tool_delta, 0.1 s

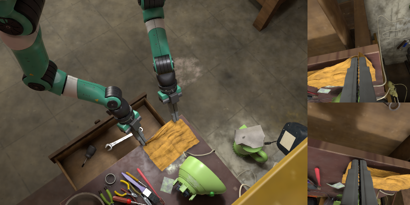R 29 1145 341, 44 82 -36, 63 0 78, 2. L 155 1145 439, 26 83 -50, 89 0 47, 2. Base. Camera 1663, 6 91 40, 100 -6 0

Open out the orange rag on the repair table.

R500500499500500500520 L500500500500500500520
